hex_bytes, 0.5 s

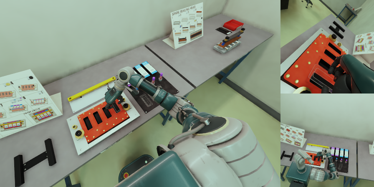R -149 596 309, -1 100 -2, -82 -2 -57, 19, tips 17 23 106, 17 70 108, 6 45 65, -10 42 57, -22 41 52. Base. Head -30 56. Camera 1541, 0 83 56, 100 0 0

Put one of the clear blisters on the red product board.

79680C9197C28037D3D76800800800800800800800800800800800800800800800800800800800800
